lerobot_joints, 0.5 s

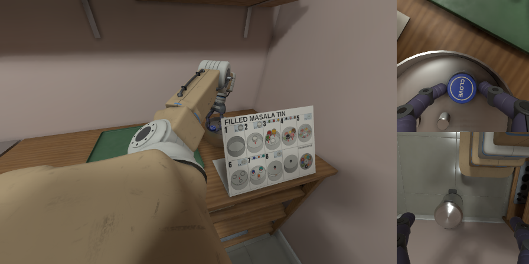R joints 116 34 -90 138 -84 24 105, 274 -212 125, 0 0 -100, 0 100 0, 126, tips 0 -74 146, 0 74 147. L joints -59 134 -23 46 -23 78 50, 294 673 82, -23 -15 -96, -53 85 0, 43, tips 0 30 146, 0 -29 147. Torso joints 474. Base. Head 75 35. Camera 47 87 500, 21 78 -58, 96 -27 0
{"right_j1.pos": 116.3, "right_j2.pos": 34.1, "right_j3.pos": -90.3, "right_j4.pos": 137.7, "right_j5.pos": -83.6, "right_j6.pos": 23.7, "right_j7.pos": 105.0, "right_grip.pos": 100, "right_thumb_x.pos": 0.0, "right_thumb_y.pos": -74.4, "right_thumb_z.pos": 146.1, "right_index_x.pos": 0.0, "right_index_y.pos": 73.6, "right_index_z.pos": 146.7, "left_j1.pos": -58.8, "left_j2.pos": 133.9, "left_j3.pos": -22.5, "left_j4.pos": 46.3, "left_j5.pos": -22.8, "left_j6.pos": 78.1, "left_j7.pos": 50.1, "left_grip.pos": 34, "left_thumb_x.pos": 0.0, "left_thumb_y.pos": 29.6, "left_thumb_z.pos": 146.0, "left_index_x.pos": 0.0, "left_index_y.pos": -29.5, "left_index_z.pos": 146.6, "t1.pos": 474.4, "forward.pos": 0.0, "left.pos": 0.0, "turn_left.pos": 0.0, "pan.pos": 74.6, "tilt.pos": 35.4}

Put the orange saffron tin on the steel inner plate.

{"right_j1.pos": 116.3, "right_j2.pos": 34.2, "right_j3.pos": -90.3, "right_j4.pos": 137.9, "right_j5.pos": -83.5, "right_j6.pos": 23.6, "right_j7.pos": 105.0, "right_grip.pos": 100, "right_thumb_x.pos": 0.0, "right_thumb_y.pos": -74.4, "right_thumb_z.pos": 146.1, "right_index_x.pos": 0.0, "right_index_y.pos": 73.6, "right_index_z.pos": 146.8, "left_j1.pos": -50.0, "left_j2.pos": 136.3, "left_j3.pos": -28.6, "left_j4.pos": 53.1, "left_j5.pos": -25.0, "left_j6.pos": 76.7, "left_j7.pos": 46.1, "left_grip.pos": 30, "left_thumb_x.pos": 0.0, "left_thumb_y.pos": 26.9, "left_thumb_z.pos": 145.5, "left_index_x.pos": 0.0, "left_index_y.pos": -24.6, "left_index_z.pos": 145.6, "t1.pos": 474.5, "forward.pos": 0.0, "left.pos": 0.0, "turn_left.pos": 0.0, "pan.pos": 74.4, "tilt.pos": 35.5}
